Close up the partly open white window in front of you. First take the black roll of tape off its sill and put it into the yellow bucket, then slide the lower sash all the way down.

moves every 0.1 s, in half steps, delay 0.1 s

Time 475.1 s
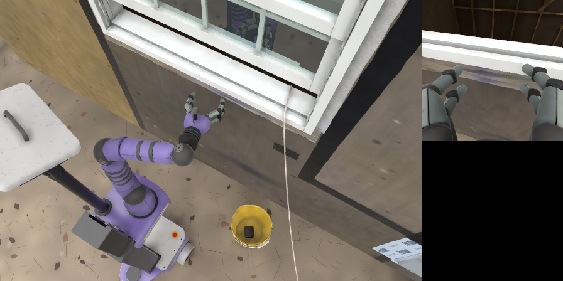C565 R484771415531523592595492470095t518444647i518555647m482555647r482445647e391790375

R455370549520512499500
R447388572520516499500e476508536
R440406590518518497500e466514554
R435420605516518497500e462518559
R435430605516516497500e470518554
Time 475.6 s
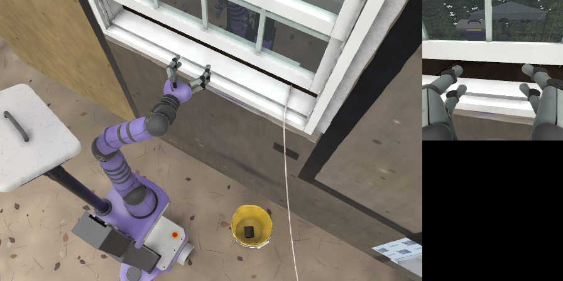C565 R471736433542506591591497458095t518444647i518555647m482555647r482445647e387791381

R442442592512512497500e487516543
R451452581510508497500e504510532
R462460563e517504521
R473470544
R485484521502500500500
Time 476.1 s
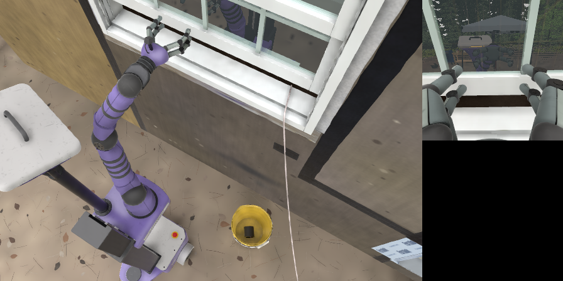C565 R457721457551498586586500449095t518444647i518555647m482555647r482445647e386795391

hold
R498498500
hold
hold
R507498518
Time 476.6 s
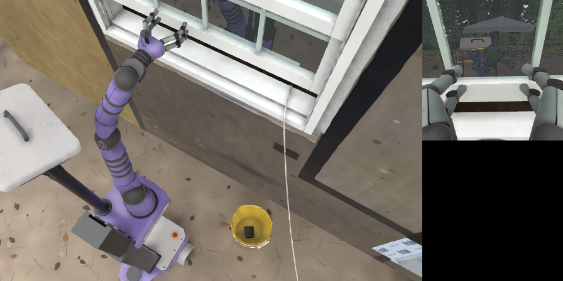C565 R455719460551497586586500449095t518444647i518555647m482555647r482445647e388795392

R514500537
R523502543
R521502539502500498500
R514504525
R507508516
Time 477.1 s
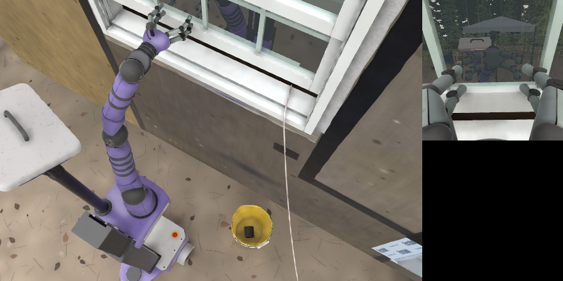C565 R459719468551497586586500449095t518444647i518555647m482555647r482445647e395795395

R504516506
R502524500
R500532502
R500544504
R500552502e445514514
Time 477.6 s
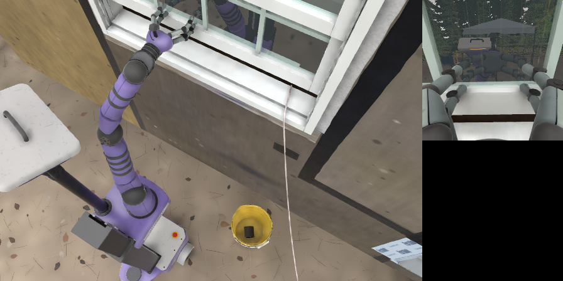C565 R460723470551495586586500449095t518444647i518555647m482555647r482445647e388796397

R500556502r500499499
R500558502
R500560502
R500560502
R500558502r500498500e460516509
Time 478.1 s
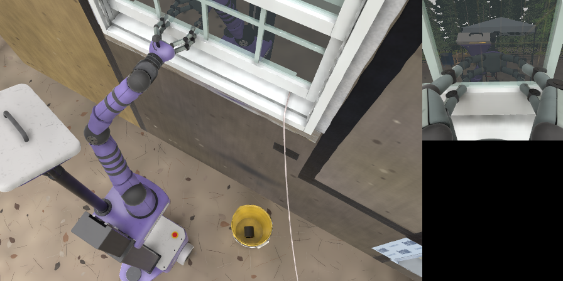C565 R460736470551495586586500449095t518444647i518555647m482555647r482445647e374800399

R500554502
R500550502
R500544502m500501500
R500536502
hold
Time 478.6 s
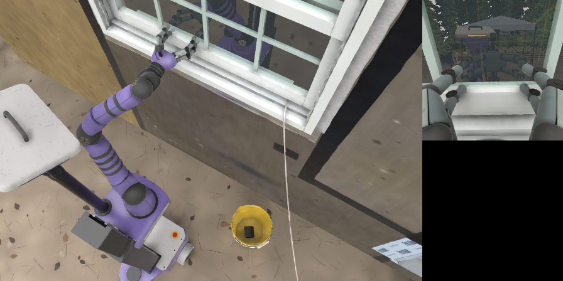C565 R461748470551495586586500449095t518444647i518555647m482555647r482445647e366803400

R500522504m500501499r500498499
hold
hold
R500504500t500494500i500506500m500507499r500491499
R496488496t500489500i500512500m500515499r500483499e512496501
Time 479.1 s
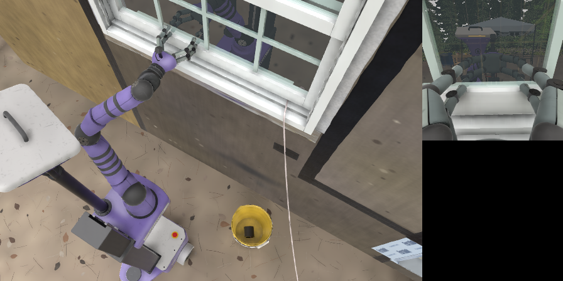C565 R460748470551494586586500449095t518444647i518555647m482556647r482445647e365803400

R487480479t500484500i500517500m500523498r500475497e504498498
R477474459t500490500i500514500m500521498r500479497e491496489
R468480444t500492500m500507500r500494500e479498481
R464488436m500498502r500503502e468502478
R462494434m500495502e467506480
